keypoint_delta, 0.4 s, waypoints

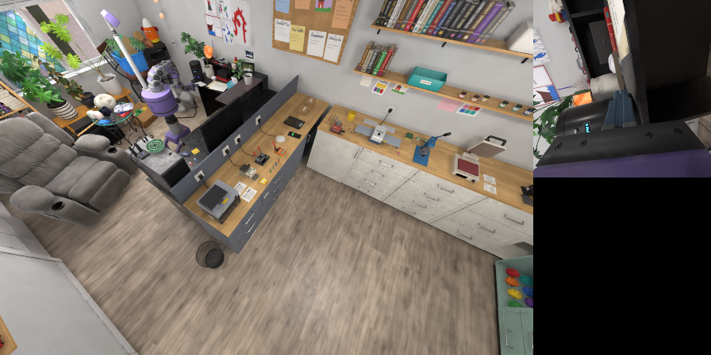R -1047 1455 2702, 61 16 78, -10 99 -12, 0. Base. Camera 1501, 0 83 56, 100 0 0

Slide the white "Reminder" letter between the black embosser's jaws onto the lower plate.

R473431454488564494479568482 B500500500
